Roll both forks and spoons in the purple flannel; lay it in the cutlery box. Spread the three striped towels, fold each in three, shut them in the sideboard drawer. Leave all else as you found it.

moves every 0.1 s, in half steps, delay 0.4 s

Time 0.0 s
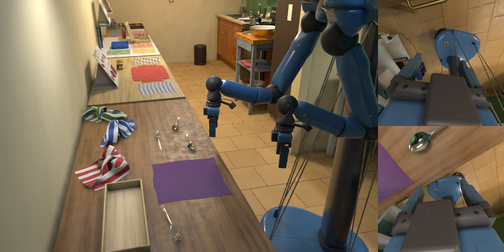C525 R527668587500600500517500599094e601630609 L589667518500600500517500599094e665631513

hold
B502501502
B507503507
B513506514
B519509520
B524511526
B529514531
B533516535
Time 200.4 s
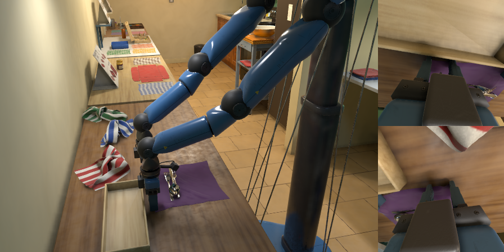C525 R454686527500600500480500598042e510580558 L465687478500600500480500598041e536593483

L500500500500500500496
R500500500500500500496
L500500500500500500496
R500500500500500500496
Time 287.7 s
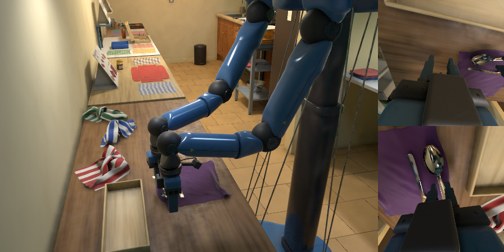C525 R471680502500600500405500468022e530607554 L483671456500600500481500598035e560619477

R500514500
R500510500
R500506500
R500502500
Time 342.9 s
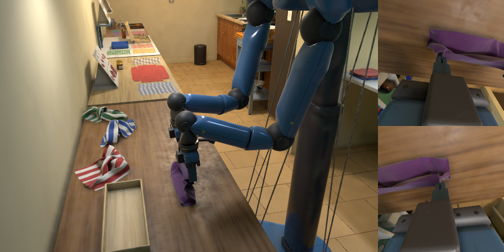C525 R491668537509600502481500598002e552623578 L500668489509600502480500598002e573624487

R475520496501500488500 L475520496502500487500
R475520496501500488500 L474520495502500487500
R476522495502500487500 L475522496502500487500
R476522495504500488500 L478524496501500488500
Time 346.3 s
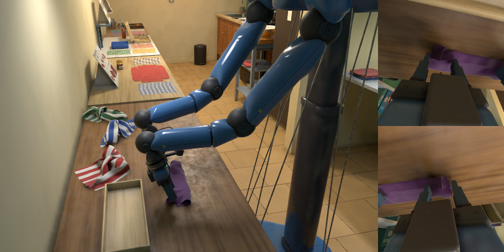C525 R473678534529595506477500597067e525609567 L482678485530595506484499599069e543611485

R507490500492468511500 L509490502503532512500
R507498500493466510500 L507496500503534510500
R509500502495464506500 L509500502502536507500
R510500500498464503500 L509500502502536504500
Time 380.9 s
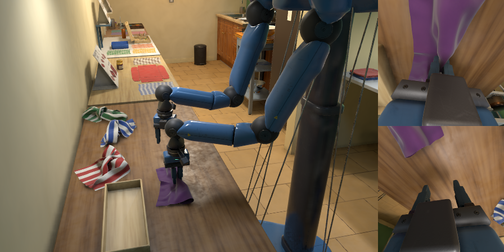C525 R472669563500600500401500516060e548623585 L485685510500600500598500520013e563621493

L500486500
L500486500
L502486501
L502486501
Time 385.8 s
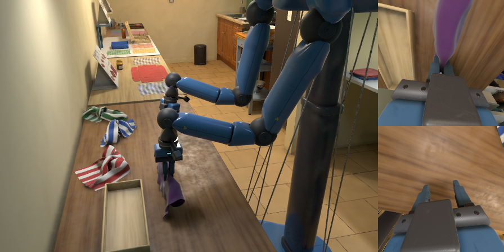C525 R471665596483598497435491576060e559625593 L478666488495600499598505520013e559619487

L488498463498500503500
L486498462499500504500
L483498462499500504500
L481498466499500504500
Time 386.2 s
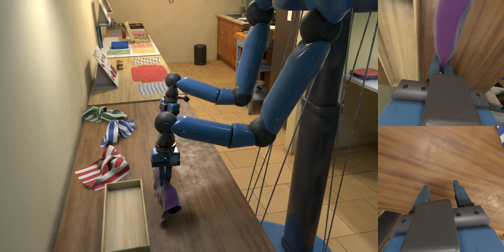C525 R471665596483598497435491576060e559625593 L475666480493600499598507520013e558619484

L480500473499500504500
L477500480498500506500
L472500484498500506500
L467500488498500506500
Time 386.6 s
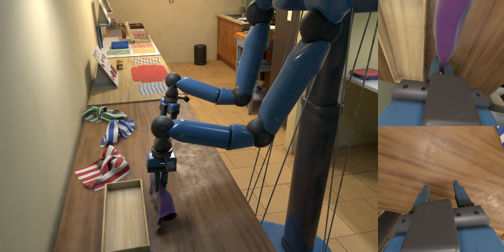C525 R471665596483598497435491576060e559625593 L472666473491600498598510520013e556618482

L464500491498500506500
L462498491498500506500
L462500491498500506500
L462502491500500507500
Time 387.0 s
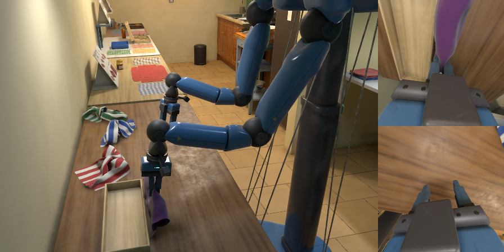C525 R471665596483598497435491576060e559625593 L465667467486599497597514520013e552615480

L463504492500500507500
L463504492498500506500
L463508492498500506500
L468512493499500504500
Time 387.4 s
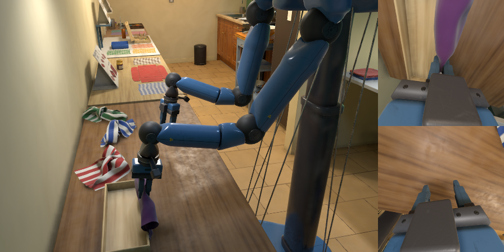C525 R471665596483598497435491576060e559625593 L457668465482598496596518519013e546612479

L472514494499500504500
L474516495499500504500
L478520496
L482518497500500503500
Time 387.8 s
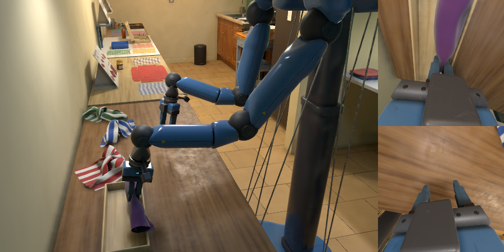C525 R471665596483598497435491576060e559625593 L449669464478597495596523519013e541609478

L490514497
L494508498499500502500
hold
L500498500
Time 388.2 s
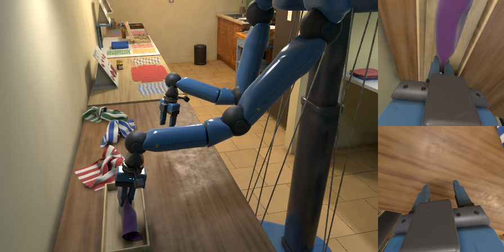C525 R471665596483598497435491576060e559625593 L443674462476597495595525519013e534603477

hold
hold
hold
hold
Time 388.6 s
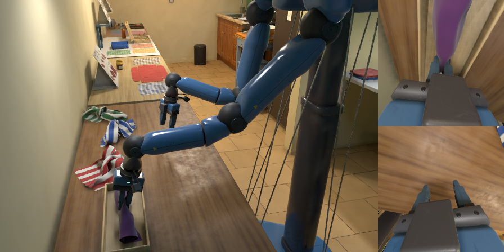C525 R471665596483598497435491576060e559625593 L441676462475597495595526519013e533602477

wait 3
L500500500
L497500500
L493502500
L491506498
L491508498
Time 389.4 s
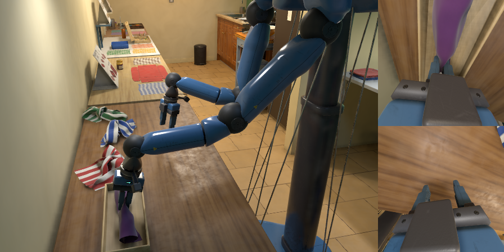C525 R471665596483598497435491576060e559625593 L441676462475597495595526519013e533602477

L490508497
L491510498
L491510498
L494510498
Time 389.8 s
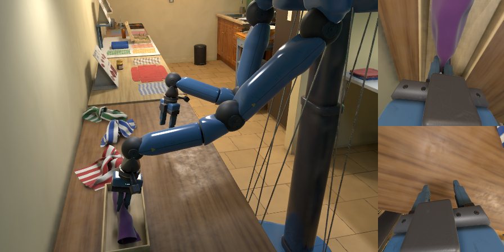C525 R471665596483598497435491576060e559625593 L440678462475597495595526519013e531600477

L494510498500500503500
L494510498
L497510500499500502500
L498508499
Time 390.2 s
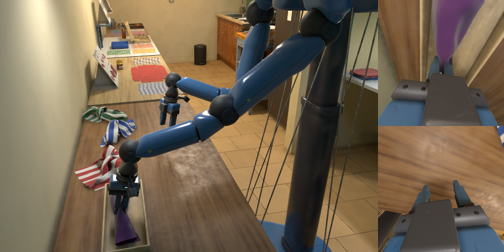C525 R471665596483598497435491576060e559625593 L438681461475597495595526519013e527595476

L500506500
Le498500499
R500500500
hold
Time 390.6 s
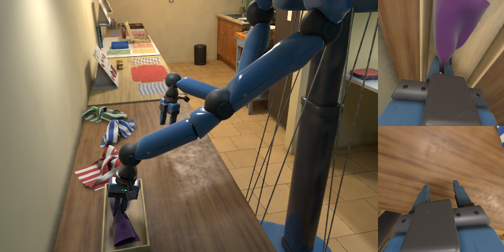C525 R471665596483598497435491576060e559625593 L437683461473596494594527519013e523590475

hold
hold
hold
hold
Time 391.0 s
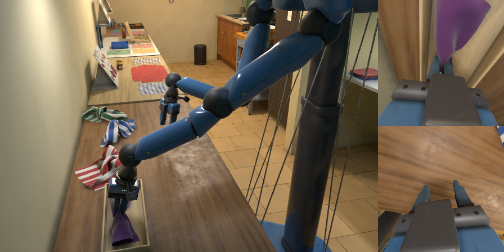C525 R471665596483598497435491576060e559626593 L436683461473596494594527519013e521588475

L500502500500500500518
hold
hold
hold
hold
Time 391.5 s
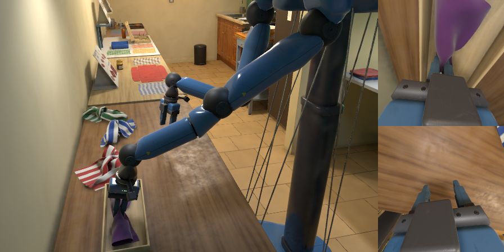C525 R471665596483598497435491576060e559626593 L436683461473596494594527519013e521588475

L500498500
hold
hold
hold
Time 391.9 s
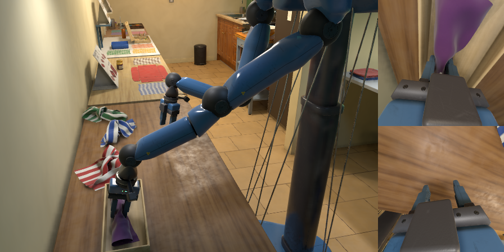C525 R471665596483598497435491576060e559626593 L436684461473596494594527519031e521587475

hold
hold
hold
hold
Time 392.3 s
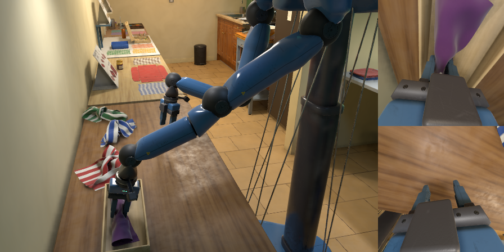C525 R471665596483598497435491576060e559626593 L436684461473596494594527519031e521587475

hold
hold
hold
hold
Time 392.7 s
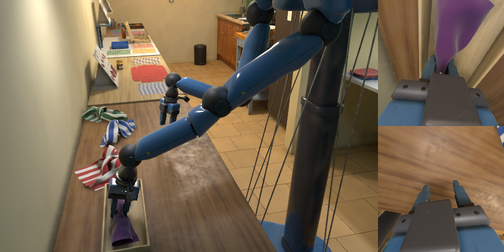C525 R471665596483598497435491576060e559626593 L436684461473596494594527519031e521587475

hold
hold
hold
hold
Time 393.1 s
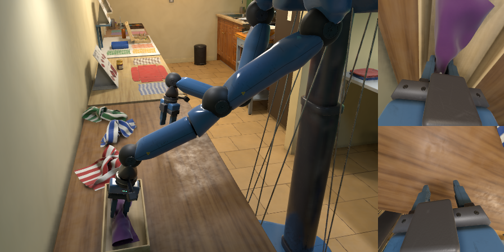C525 R471665596483598497435491576060e559626593 L436684461473596494594527519031e521587475

hold
hold
hold
hold
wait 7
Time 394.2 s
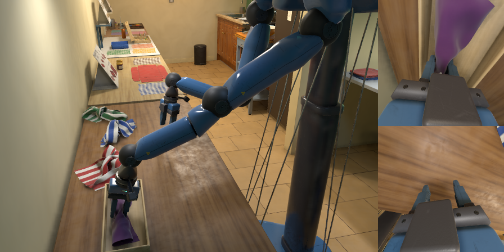C525 R471665596483598497435491576060e559626593 L436684461473596494594527519031e521587475

hold
hold
hold
hold
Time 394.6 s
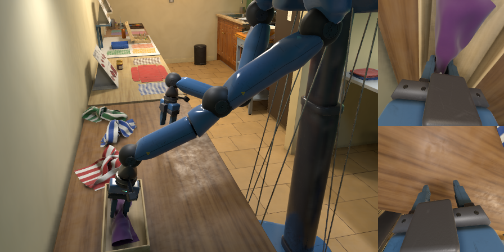C525 R471665596483598497435491576060e559626593 L436684461473596494594527519031e521587475

hold
hold
hold
hold
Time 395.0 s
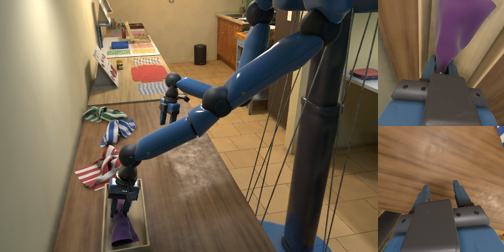C525 R471665596483598497435491576060e559626593 L436684461473596494594527519031e521587475

hold
hold
hold
hold
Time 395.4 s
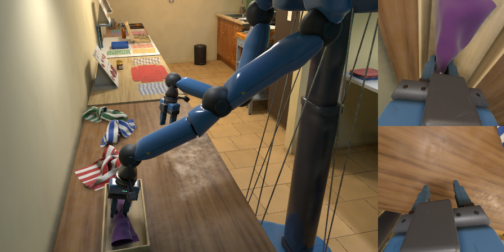C525 R471665596483598497435491576060e559626593 L436684461473596494594527519031e521587475

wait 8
L500498500
L500496500
L503492500
L504488501
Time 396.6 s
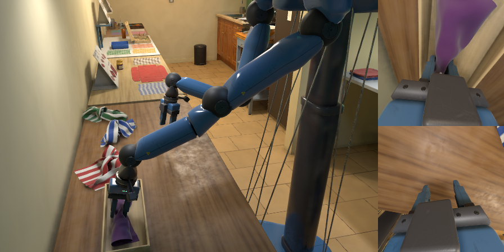C525 R471665596483598497435491576060e559626593 L436684461473596494594527519031e521587475

L504484501
L506478502
L509476502
L509472502
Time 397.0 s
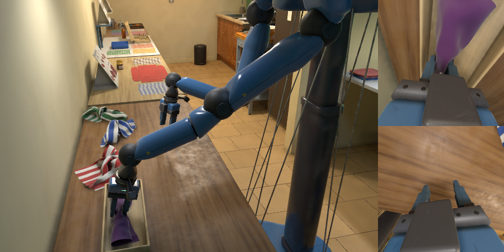C525 R471665596483598497435491576060e559626593 L437682461473596494594527519031e525593475

L509466502501500498500
L513462502
L515458504501500496500
L518456503
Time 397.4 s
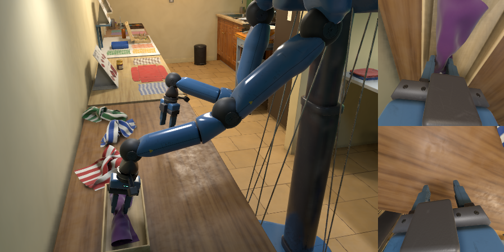C525 R471665596483598497435491576060e559626593 L438678461473596494594527519031e529598476

L519460504501500496500
L524470508
L526472512501500496500
L532476517
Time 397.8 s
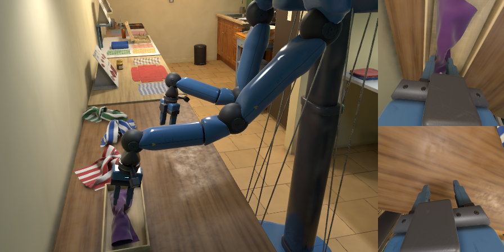C525 R471665596483598497435491576060e559626593 L441670462475597495595526519031e534603477

L534480518500500497500
L532488517501500496500
L522492514
L511496508
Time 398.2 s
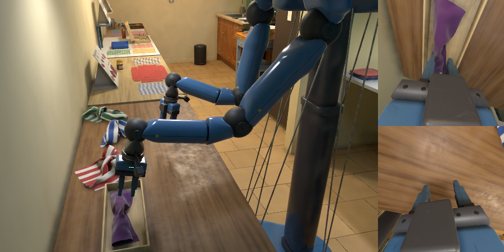C525 R471665596483598497435491576060e559626593 L447661464478597495595523519031e540608478

L506500502
L503500500
hold
hold
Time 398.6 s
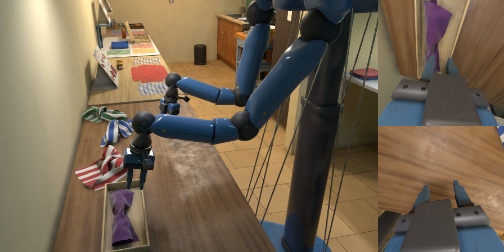C525 R471665596483598497435491576060e559626593 L452659467479598496596521519031e543610480

B501496500
B506485499
B512471499
B517460499
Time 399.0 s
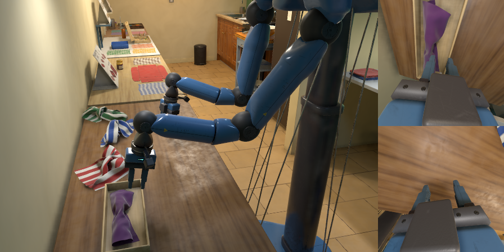C525 R471665596483598497435491576060e559626593 L453659468480598496596521519031e544611480

B518457498
B516461497
B511473498
B505488500
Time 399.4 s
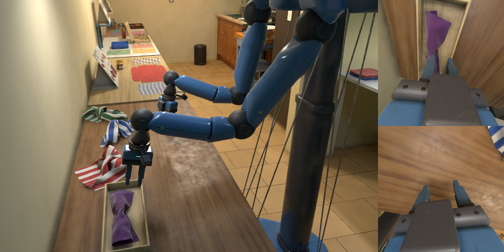C525 R465664605482598497435491576060e552626603 L447659477479598496596521519031e537611490

hold
hold
hold
hold
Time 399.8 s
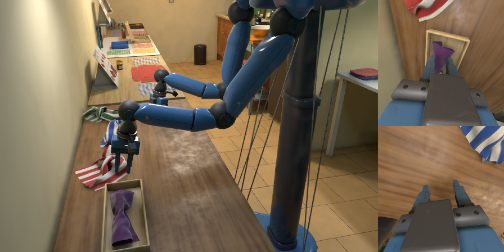C525 R456666620483599496436492576060e545626615 L437659492480598495596520518031e529611502

L494500511
hold
hold
hold
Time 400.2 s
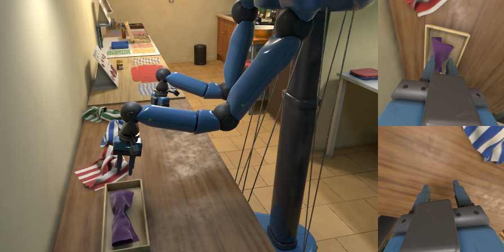C525 R458664617482598497436491576060e545626614 L439659488479598496596521519031e529611501

hold
R498496493500502500510 L500498500502496501515
R494494488 L498496503502492501500
R489486474499504502500 L498492503503484502500
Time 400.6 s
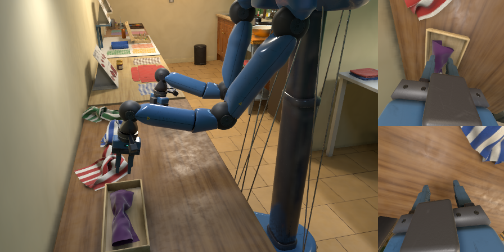C525 R457665618483598497436491576060e545626614 L438659490480598496596521518031e529611502

R487478460498508503500 L498488503505476504500
R483472450496510502500 L497486500508470503500
R480468443496510502500 L497484500509466504500
R482470441496512502500 L497484500508464506500
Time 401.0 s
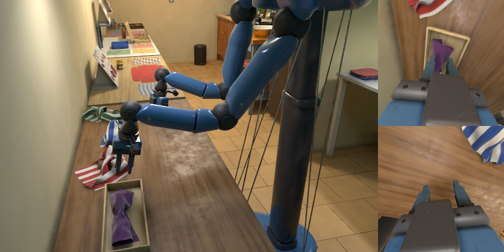C525 R456664616483598497437491577060e544626614 L438658490479598496595521523031e529611501

R480474443496512502500 L498486503506464505500
R479476444498510503500 L496486505508464503500
R478476443498510503500 L496488505509464504500
R478478443496512502500 L496490505509466504500
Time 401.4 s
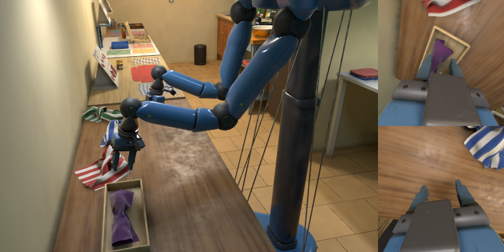C525 R452657603480598496444492583070e539625611 L437655490476597496584522550046e530611502

R478480443496512502500 L496490505509466504500
R479484444496510502500 L496490505508464506500
R479486444496510502500 L496492505508464506500
R476486445496512502500 L496494505509466504500
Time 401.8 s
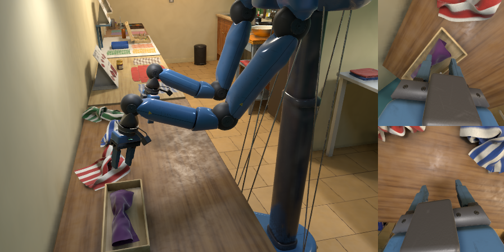C525 R447652590478597496452493588070e533623608 L437652491474597496566521572046e530611502

R476488445496512502500 L496492505511466506500
R476488445496512502500 L495492506511466506500
R476488445496512502500 L497494508511466506500
R476488445496510502500 L497496508511466506500
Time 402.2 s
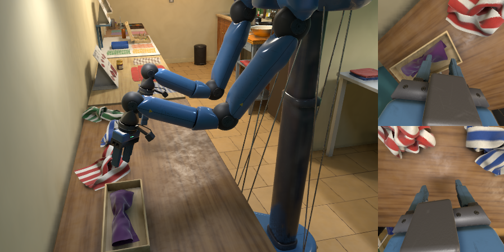C525 R442649579476597496459494591070e528621604 L436651492472596495546518587046e530612503

R478490446496510502500 L497496508511466506500
R478492446494512501500 L496496509511466506500
R475492446494512501500 L496496509509466504500
R478494453497510500500 L497496508509468504500
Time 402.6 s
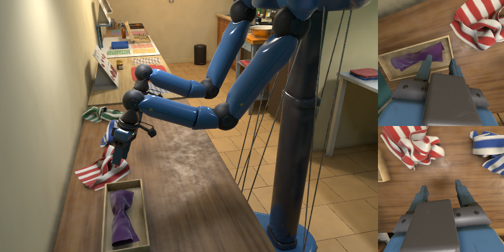C525 R436646565475597495469496595070e520616597 L435649494469595495517511598046e530612503

R481496458497508500500 L496498505508474503500
R487498470497506500500 L498500503506482502500
R492498484499504502500 L500498503503488502500
R496498495 L500498503
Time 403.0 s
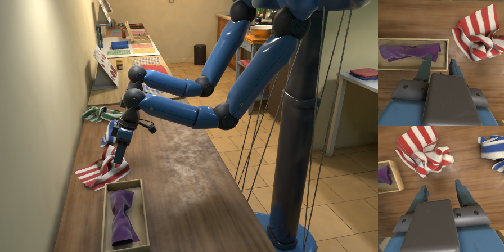C525 R431645555474596495477499597070e516613592 L434648496467594494493504600046e531612504

hold
hold
R500500500
R500500500500500500490 L500502500500500500491
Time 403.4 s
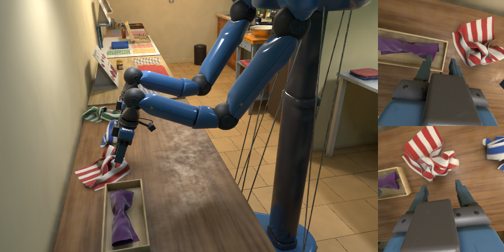C525 R428645549473596495481500598070e512610588 L433648496466594493480500598046e531612505

R500500507499498504500 L494508505500498503500
R501502518500496510500 L485514514501498506500
R504504535498494519500 L471526526500496510500
R507506548498492526500 L459538532501492516500
R511508556498490529500 L454542531501490518500
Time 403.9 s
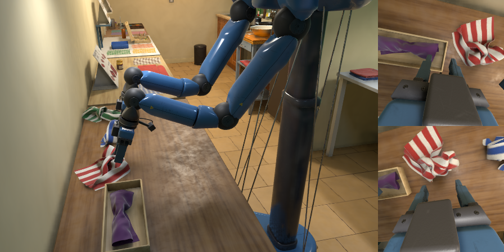C525 R428645549473596495480500598069e513610589 L433649497466594493480500598046e531612505

R516508559500490530500 L452542527502490517500
R522506561503488530500 L452542521502492514500
R527504560506486529500 L452544517502492511500
R534504558504486528500 L454540511503492510500
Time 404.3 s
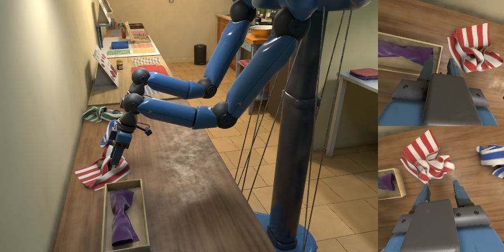C525 R430646558458590492475497597060e525618597 L426656502459591492476497597037e529611508

R537504558504488525500 L458536506504492508500
R530502543504490521500 L468526503
R521502526502494514500 L479516502502498504500
R510502513501498506500 L490506500500498503500
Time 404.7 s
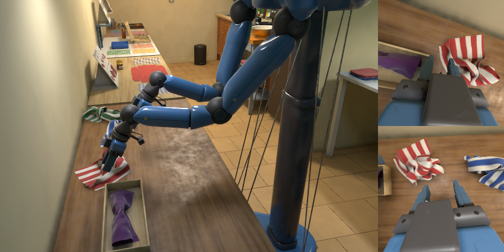C525 R434647570442581489468490594060e539624605 L416665506451587490470494595037e525608509

hold
hold
hold
L500500500
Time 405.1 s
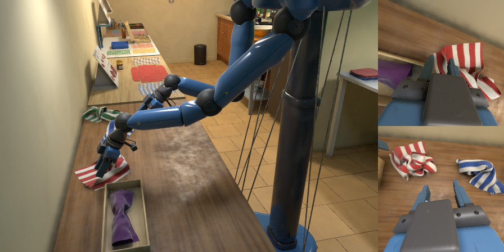C525 R441647579431571486463482591060e554627611 L409671508448585490467491594037e517601510

hold
hold
R500498500
hold
hold
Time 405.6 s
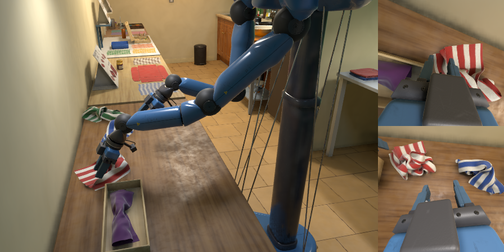C525 R441648580431571486463482591060e555627612 L409671507448585490466491594037e516601510

hold
L500498500
Re498508499 Le506512499
R500498500e496516499 Le507524500
Re494522498 L501498498e508530499
Re492526497 Le508534499
Re490532497 Le508540499
Re488536496 Le507544500
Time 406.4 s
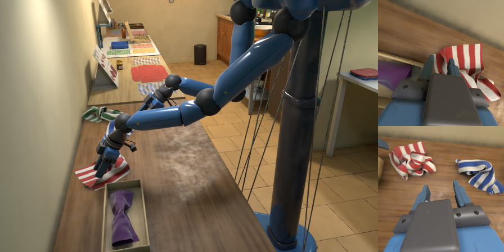C525 R441648580431571486463482591060e554629612 L409671507448585490466491594037e517603510

Re486538495 Le504544501
Re484538495 Le503542500
Re484536495 L500500500e503540500
Re484532495 Le502534501
